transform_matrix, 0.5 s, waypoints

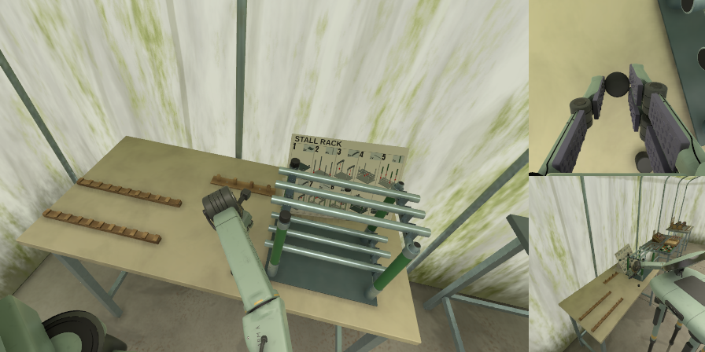R 700 57 85, 43 10 -90, 24 -97 0, 25. Base. Camera 348 -272 781, 57 43 -70, 67 -74 9
matrix: 0.871 0.236 0.431 0.700 0.212 -0.972 0.104 0.057 0.444 0.000 -0.896 0.085; gripper: 0.025
base: 0.000 0.000 0.000

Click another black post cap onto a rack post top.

matrix: 0.708 0.651 0.275 0.700 0.582 -0.757 0.297 0.166 0.401 -0.050 -0.915 0.254; gripper: 0.000
